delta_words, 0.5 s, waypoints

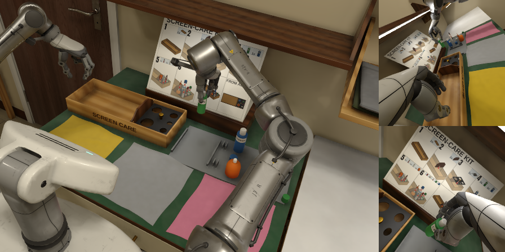R 102 614 879, 1 100 -1, 39 1 92, 22, tips 15 30 134, 26 68 136, 6 69 135, -11 47 60. L -349 610 948, 0 100 -1, -99 0 -12, 35, tips 14 -25 134, 25 -76 135, 7 -76 135, -11 -43 71. Base. Camera 800, 6 65 76, 100 -9 0

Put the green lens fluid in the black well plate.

R left 88 down 14 away 44 tipaway 0 close 14t501515496i499491497m501495498r500500500 L open 1t500500500i500500500m500500500r500500500 B500500500
